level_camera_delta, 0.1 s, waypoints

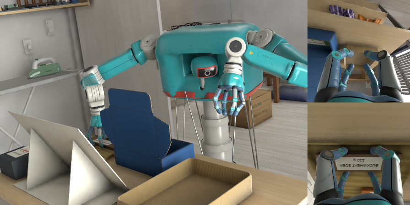R -283 566 1583, 1 100 1, 0 1 -100, 72, tips 0 -43 123, 43 0 123, 0 43 123, -43 0 123. L 201 397 1268, -25 90 -35, 94 31 13, 38, tips 0 25 123, 26 0 123, 0 -26 123, -26 0 123. Base. Camera 584, -3 26 97, 99 12 0

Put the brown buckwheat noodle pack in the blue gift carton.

R500499500500500500484t500502500i495500500m500495500r505500500 L500499500500500500501t500500500i500500500m500500500r500500500 B500500501
